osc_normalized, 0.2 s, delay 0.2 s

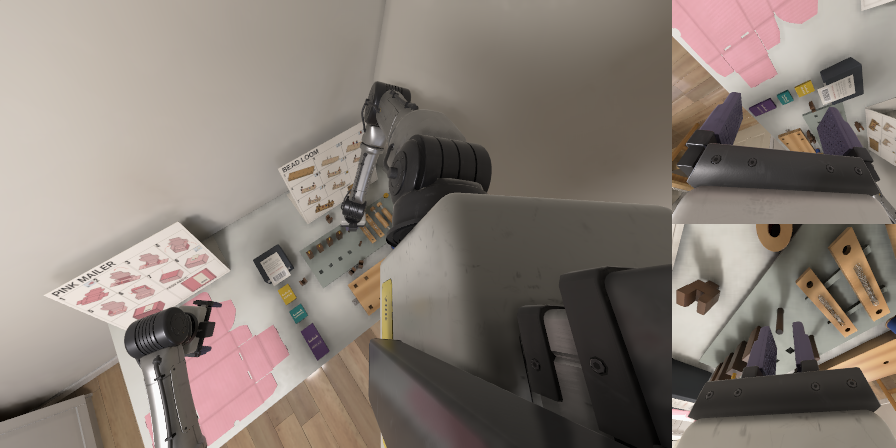R 122 -397 87, 0 0 -100, -100 -6 0, 23. L 497 4 328, 0 0 -100, 0 -100 0, 94. Base. Head -86 69. Camera 164 -56 973, 3 -36 -93, -100 -7 0

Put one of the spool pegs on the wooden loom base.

[0.031, -0.005, -0.107, 0.000, 0.000, 0.000, 0.50, 0.000, 0.000, 0.000, 0.000, 0.000, 0.000, -1.00, 0.000, 0.000, 0.000, 0.000, 0.000]
